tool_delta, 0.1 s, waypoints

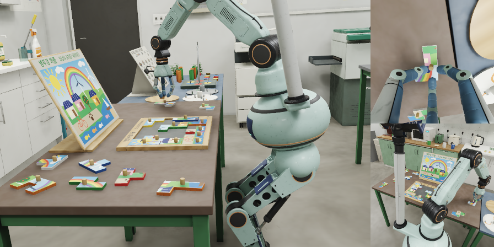R -123 352 1917, 0 100 1, 79 0 61, 22, tips 0 -19 146, 16 10 147, -17 10 147. Base. Camera 402, -1 26 97, 100 6 0

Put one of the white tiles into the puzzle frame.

R499500503500500499501t500499500i500500500m500500499 B500500500
